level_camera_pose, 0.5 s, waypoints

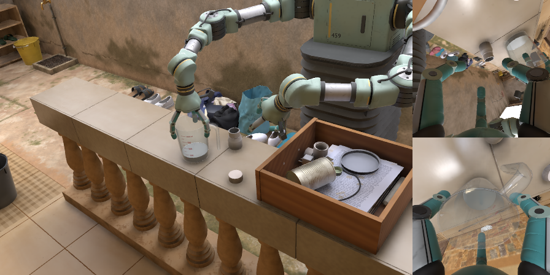R -138 726 1173, 0 100 -1, -11 -1 -99, 119, tips 0 -69 147, 54 33 147, -60 36 147. L 103 681 1099, -38 73 57, -78 8 -62, 71, tips 0 51 147, 35 -20 146, -35 -20 146. Camera 842, -7 55 84, 99 12 0
R466681543500600499489499401119t500500500i500500500m500500500 L526670525462573557422508438071t500500500i500500500m500500500

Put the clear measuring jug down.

R466671543501600498489498401142t500486500i516508500m489506500 L540661497474588539432513428074t500494500i504498500m495498500
